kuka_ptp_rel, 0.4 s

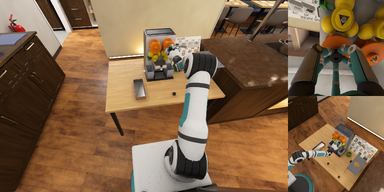R joints 19 47 84 -28 -44 -25, 897 -198 328, 100 1 0, -1 72 70, 27, tips 0 -22 145, 21 -9 146, 13 18 145, -13 16 144, -20 -6 144. Torso joints 603. Base. Head -9 52. Camera 18 173 823, 61 -9 -78, -15 -99 0

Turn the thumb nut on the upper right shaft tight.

PTP_REL {A1 0.05, A2 -0.01, A3 -0.08, A4 -0.27, A5 0.28, A6 44.91}
GRIP(12.5)
